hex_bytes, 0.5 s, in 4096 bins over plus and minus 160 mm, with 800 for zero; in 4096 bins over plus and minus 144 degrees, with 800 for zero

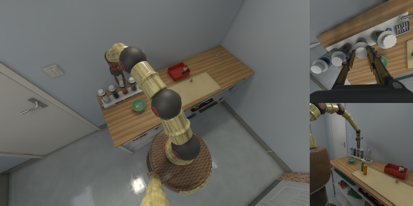R -302 829 661, 0 100 0, 99 0 15, 40. Base. Camera 1055, 0 88 47, 100 -1 0

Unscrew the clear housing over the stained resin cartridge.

8008067FE7FD8027489B7800800800
